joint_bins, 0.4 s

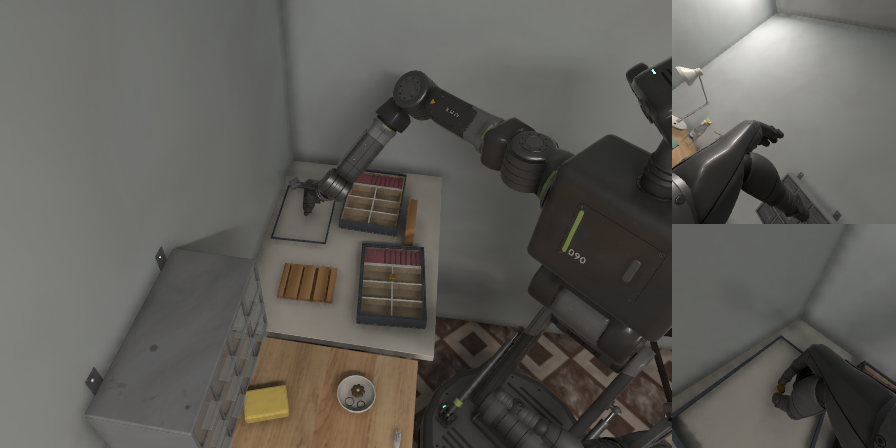R joints 85 95 -130 86 41 -56 149, 216 -744 24, 24 -17 -96, -47 -88 3, 3, tips 15 33 125, 16 59 126, 6 44 71, -10 40 63, -21 40 57. L joints 30 18 -10 121 38 -33 76, 511 94 479, 37 -92 15, -84 -40 -36, 96, tips 15 12 123, 21 -106 124, 4 -106 125, -13 -107 122, -28 -104 102. Torso joints 350. Camera 807 170 1075, -42 -55 -72, -79 61 0

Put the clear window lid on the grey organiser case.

116 164 181 165 128 96 97 0 128 124 129 127 132 129 128 128 125 128 128 126 128 128 127 128 129 128 128 128 128 130 255 128 128 128 128 128 128 128 128 128 128 128 128 128 128 128 127
